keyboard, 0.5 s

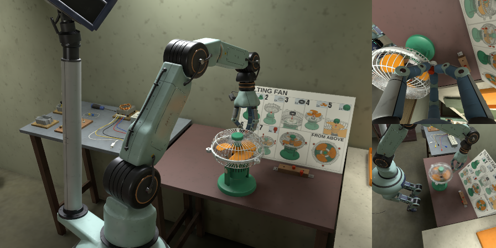R 201 614 1152, -1 97 -25, 100 1 3, 12, tips 0 -17 147, 8 4 143, -14 8 146. Base. Camera 797, -2 45 89, 100 5 0

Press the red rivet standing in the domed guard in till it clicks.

> r12 i3 z9 index 6 3 3
